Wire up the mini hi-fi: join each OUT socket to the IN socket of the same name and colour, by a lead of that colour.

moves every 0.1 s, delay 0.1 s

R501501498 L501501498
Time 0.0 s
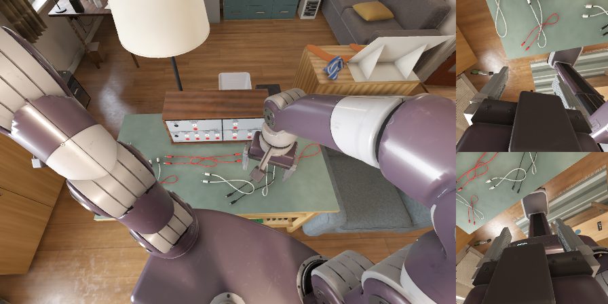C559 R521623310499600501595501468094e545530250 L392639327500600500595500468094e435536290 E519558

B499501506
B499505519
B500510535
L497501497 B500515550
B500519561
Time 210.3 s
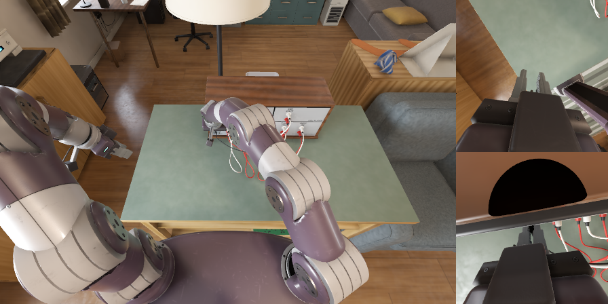C556 R483677400500591541600500501010e510585320 L412641345524593529577500436024e431543280 E500555

R503499494
R504499495
R504499496
R504499498
R503499500
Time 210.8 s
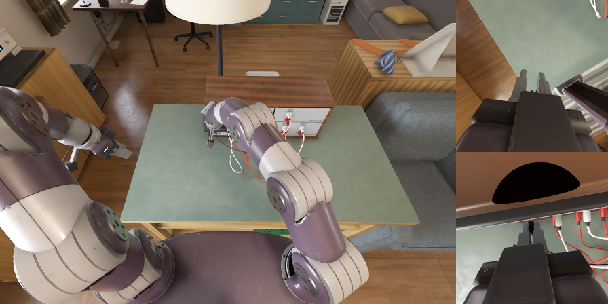C556 R483677399499591542600500501010e511584319 L412641344524593529577500436024e431542279 E500555

R503499501
R503499501501501500500
hold
hold
R504499497
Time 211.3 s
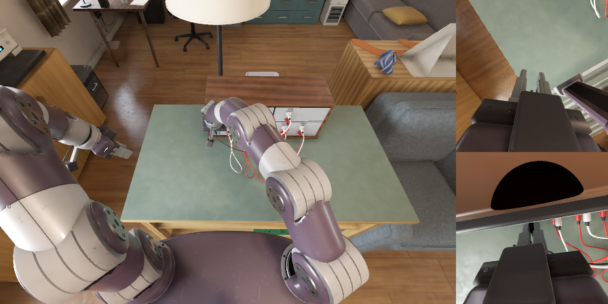C556 R483677400500591541600500501010e511585320 L412641345524593529577500436024e431543280 E500555

R504499494
hold
R503498495
R503498497
R503498500
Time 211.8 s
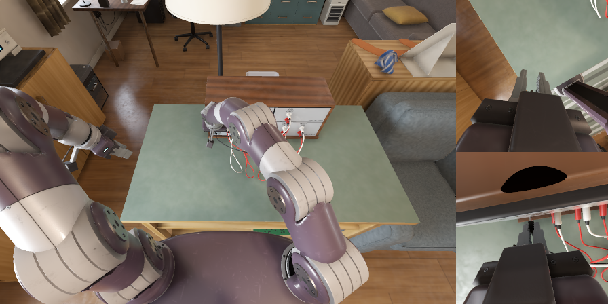C556 R483677398499591542600500501010e511584319 L412641345524593529577500436024e431542279 E500555

R504499502
R504499503
hold
hold
R503499498
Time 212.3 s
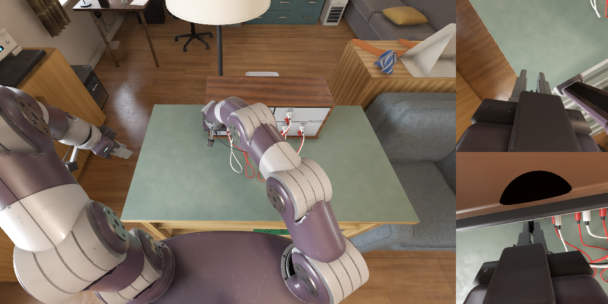C556 R484677399499591541600500501010e511585320 L412641345524593529577500436024e431543280 E500555

R503499494
R503498494
hold
R504498498
R504499500
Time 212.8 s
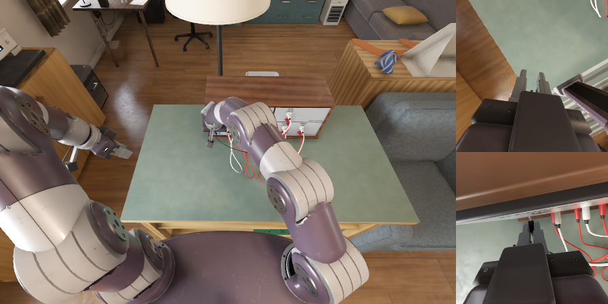C556 R483677398499591542600500501010e511584319 L412641345524593529577500436024e431542279 E500555

R504499502
R503499503
hold
hold
hold
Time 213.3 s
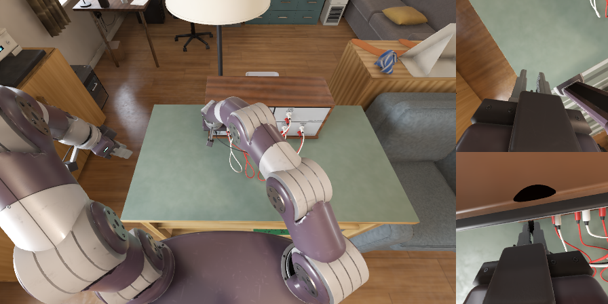C556 R483677399499591541600500501010e511585320 L412641345524593529577500436024e431543280 E500555

R504499497
R504499495
R504499495
R504498496
R504498498
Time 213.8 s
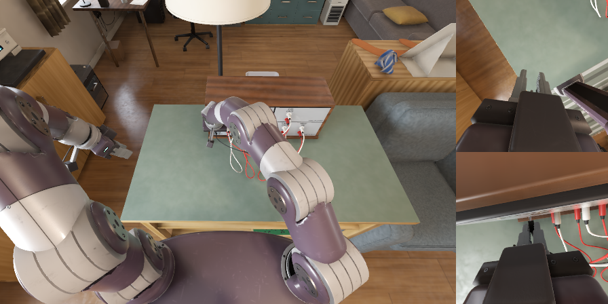C556 R484677398499591542600501501010e511583319 L412641345524593529577500436024e431542279 E500555

R504499500
R503499501
R503499502
hold
R504499501
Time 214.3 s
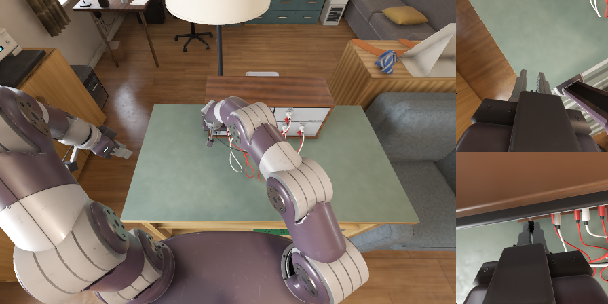C556 R483677399499591541600500501010e511584320 L412641345524593529577500436024e431543279 E500555

hold
hold
R503501500
R502503500
hold
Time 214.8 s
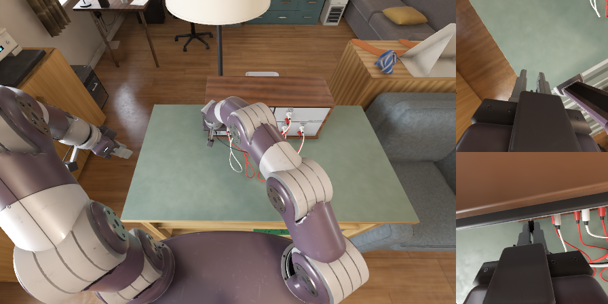C556 R483677399500591542600500500010e510585320 L412641345524593529577500436024e431543280 E500555

R502502501
R502501502
R502500502
R502499502
R502499503
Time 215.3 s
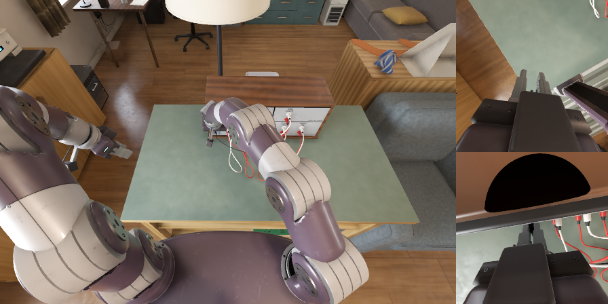C556 R483677400500591541600500500010e510586320 L412641345524593529577500436024e431543280 E500555

hold
hold
R502499503
R502499504
R502499505
hold
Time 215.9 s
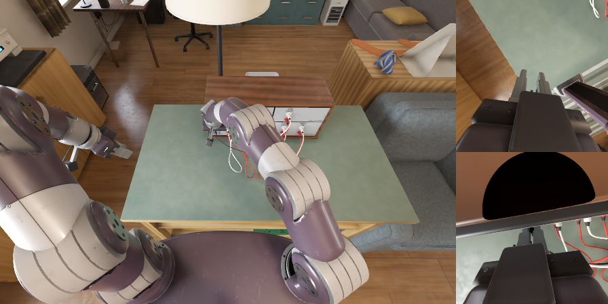C556 R483677400500591540600500500010e510586321 L412641345524593529577500436024e431543280 E500555

hold
hold
hold
R502497501
R502496497
R502496496
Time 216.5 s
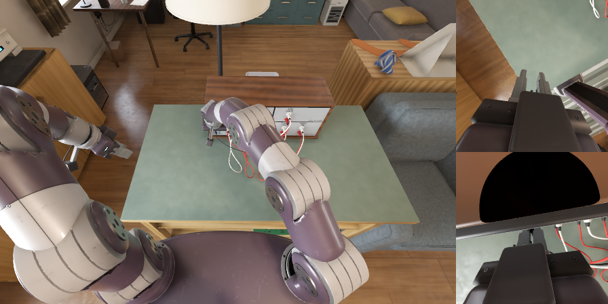C556 R483677399500591541600500500010e510585320 L412641345524593529577500436024e431543279 E500555

hold
R502497498
R502498499
R502499501
R502499502
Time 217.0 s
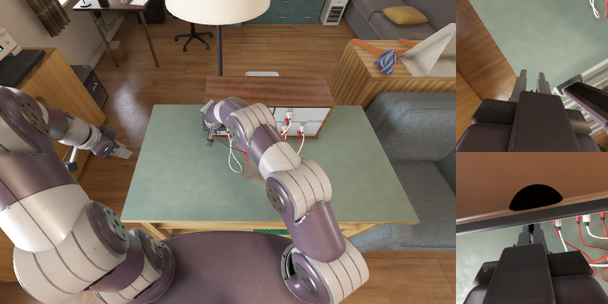C556 R483677399500591541600500500010e510585320 L412641345524593529577500436024e431542279 E500555

hold
hold
R501498502
R501498503
R501498504
hold
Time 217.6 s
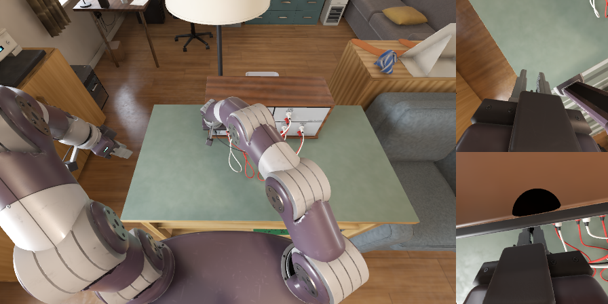C556 R483677400500591541600500500010e510586321 L412641345524593529577500436024e431543280 E500555

R502498504
hold
hold
R501498501
R501498499
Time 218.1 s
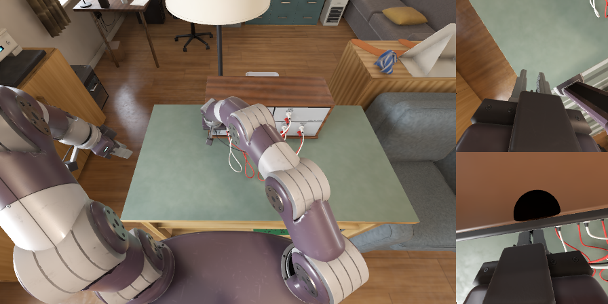C556 R483677400500591540600500500010e510586321 L412641345524593529577500436024e431543280 E500555

hold
R501497499
hold
R501497501
R501496502
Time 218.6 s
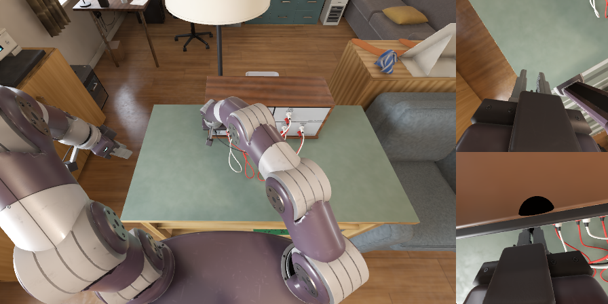C556 R483677400500591541600500500010e510585320 L412641345524593529577500436024e431542279 E500555

hold
R501497503
hold
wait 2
R501498503
R502499503
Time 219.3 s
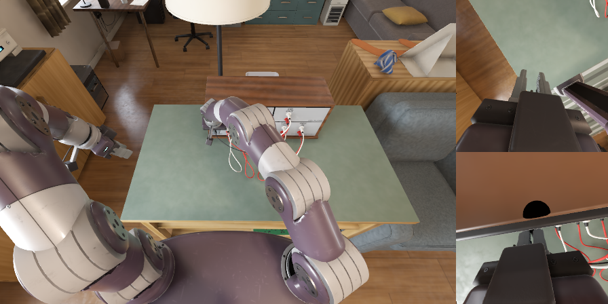C556 R483677400500591540600500500010e510586321 L412641345524593529577500436024e431543280 E500555

R502500504
R502501505
R502500505
R501499505
hold
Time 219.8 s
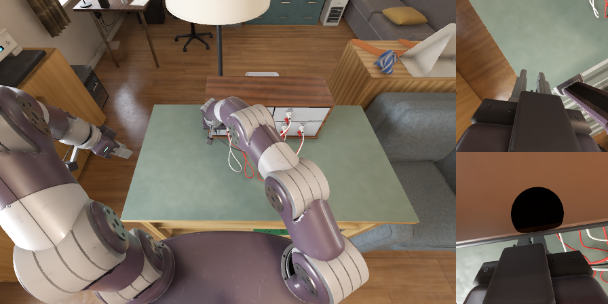C556 R483677401500591541600500500010e510587321 L412641345524593529577500436024e431543280 E500555

hold
hold
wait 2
R502499499
R502500497
R502500495
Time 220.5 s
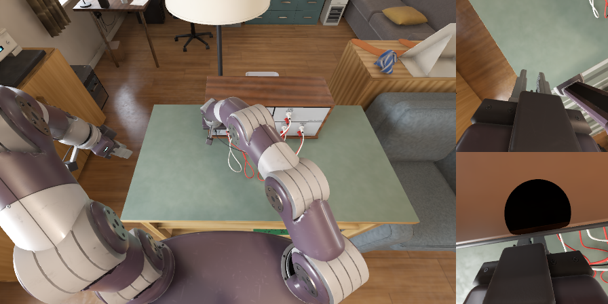C556 R483677401500591541600500500010e510586321 L412641345524593529577500436024e431543280 E500555

R502500494
R502500493
hold
hold
R502500495
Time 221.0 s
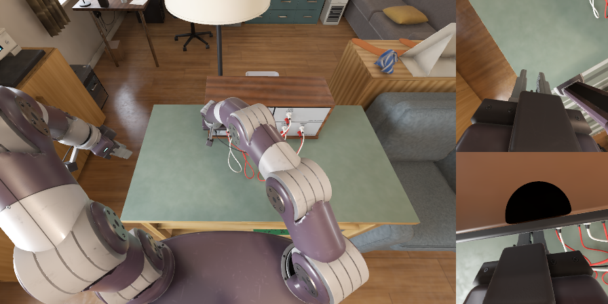C556 R483677400500590543600500500010e510585319 L412641344524593529577500436024e431542278 E500555

R502500497500500500513
hold
hold
hold
hold
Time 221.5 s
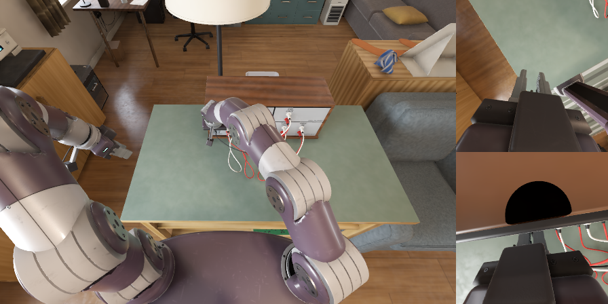C556 R483677401499590543600500500018e510586320 L412641345524593529577500436024e431542279 E500555

hold
R502499496
R502494493
R502487488500499500500
R504481479498495500500
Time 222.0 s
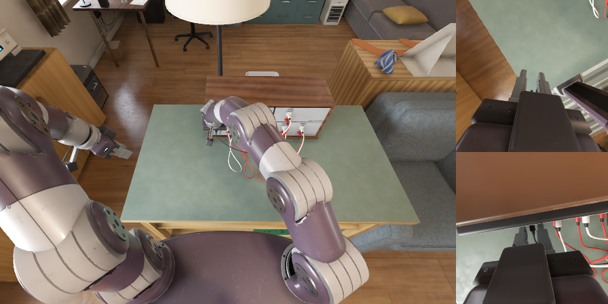C556 R483674399499591543600501501023e511582318 L412641345524593529577500436024e431542279 E500555

R505478472496491500500
R507482468493484499500
R509488467491478498500
R511495469490474497500
R511498471489473496500
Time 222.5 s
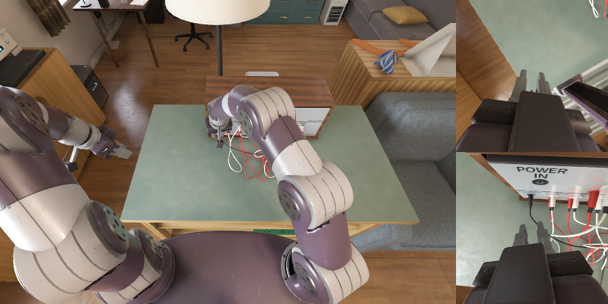C556 R486666385491594532596500528023e515569313 L412641345524593529577500436024e431543279 E500555

R510500472490473496500
R510501472492473496500
R511502471493472495500
R512502472494472495500
R512503472495472495500
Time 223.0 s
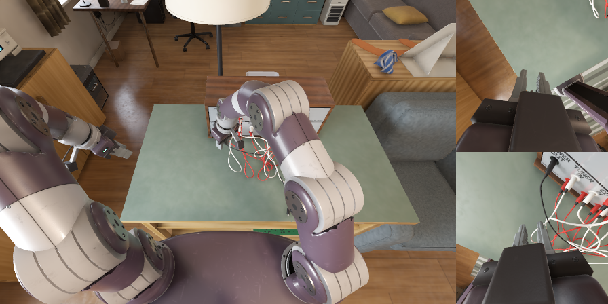C556 R492667370489599510566499575023e520563311 L412641345524593529577500436024e431543279 E500555

R512503471496472496500
R512502472498472497500
R513503472499471497500
R514503472499471498500
R514503472499472500500
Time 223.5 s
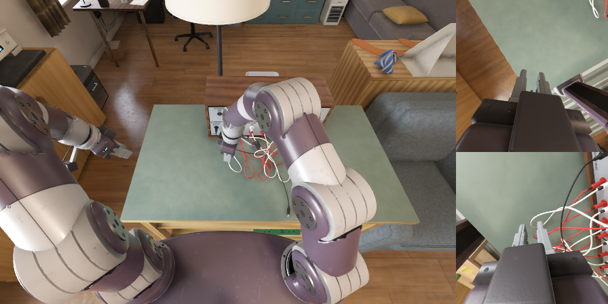C556 R498668355492600502518500598023e522559306 L412641345524593529577500436024e431543279 E500555

R514502472500472501500
R514502472500472502500
R514502472499472503500
R515502472498472504500e509501508 Le495507514
R515502473498472505500
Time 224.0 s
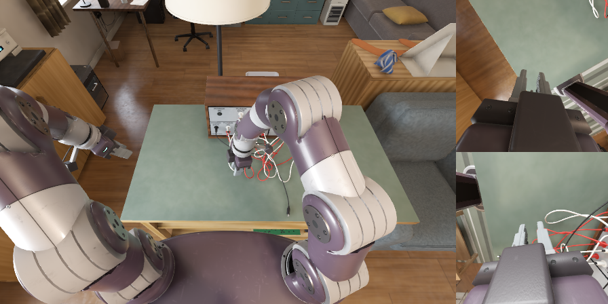C556 R506669341488599496466500594023e527554302 L412641345524593529577500436024e431543279 E500555

R515502474497472506500
R515502473496472506500
R515502473495472505500
R516503474494473505500
R516503475494473505500
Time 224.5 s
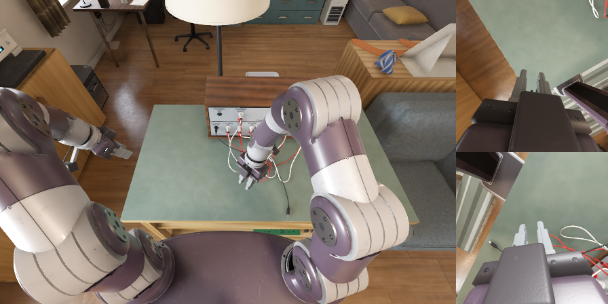C556 R514671328484597481423500564023e532554301 L412641345524593529577500436024e431543279 E500555

R516503475493473505500
R515503476492473504500
R513504479492477503500
R510504484493482502500
R508504488495488501500
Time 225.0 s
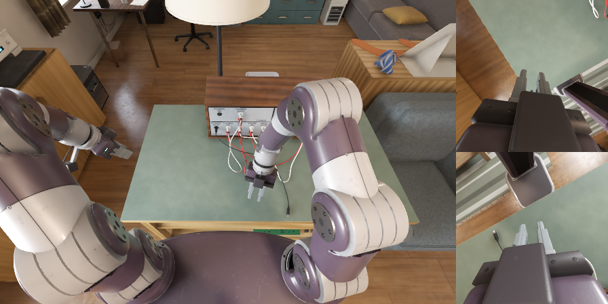C556 R521672317490592462403500525023e534557304 L412641345524593529577500436024e431543279 E500555

R505504492497492501500
R503503495
R502502496500498500500
hold
R500501498
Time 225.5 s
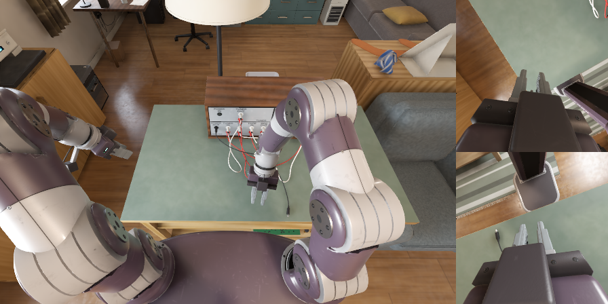C556 R523673315493591459401500517023e533558305 L412641345524593529577500436024e431543279 E500555

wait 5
R500501498
hold
hold
hold
B500496500
B500485500
B501469500
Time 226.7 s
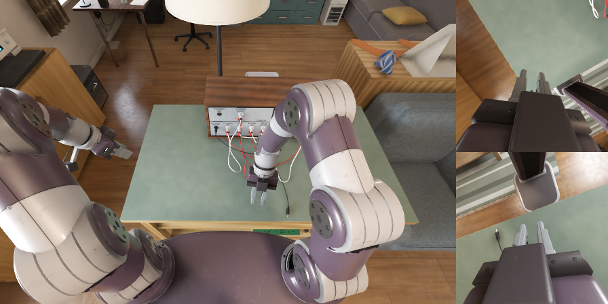C556 R523674315493591459401500517023e534558305 L412641345525592529577500436024e431543279 E500555

B501455500
B501447501
B501446501
R498500498 B502451500
B501462500
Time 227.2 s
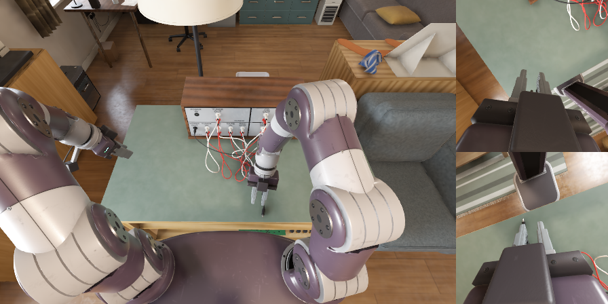C556 R522674315492591459401499517023e531558305 L411641345524593529577501436024e429543279 E500555

B501477500
hold
hold
hold
hold
